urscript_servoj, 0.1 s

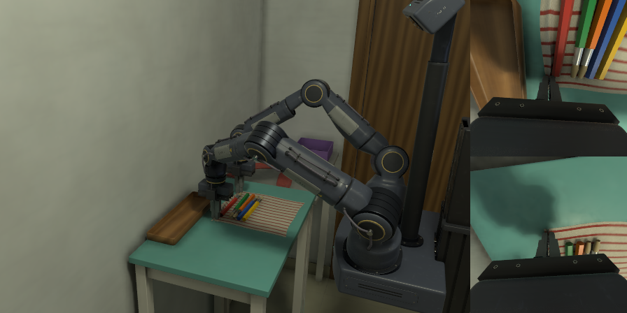R joints -12 54 -13 72 -11 56 -81, 588 -168 13, 0 0 -100, -100 -1 0, 2. L joints -6 62 19 66 -41 66 -52, 586 52 13, 0 0 -100, -100 -1 0, 2. Torso joints 475. Base. Camera 21 1272 744, 35 -87 -36, -92 -38 1
servoj([-0.2078, 0.9491, -0.2308, 1.2536, -0.1926, 0.9793, -1.4065]) # right
rq_move(250) # right
servoj([-0.1079, 1.0839, 0.3366, 1.1566, -0.7079, 1.1445, -0.9012]) # left
rq_move(250) # left
set_torso([0.475])
set_base([0.000, 0.000, 0.0000])

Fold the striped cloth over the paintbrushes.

servoj([-0.2084, 0.9437, -0.2319, 1.2765, -0.1938, 0.9663, -1.4041]) # right
rq_move(243) # right
servoj([-0.1049, 1.0798, 0.3352, 1.1767, -0.7061, 1.1380, -0.8953]) # left
rq_move(242) # left
set_base([0.000, 0.000, -0.0001])
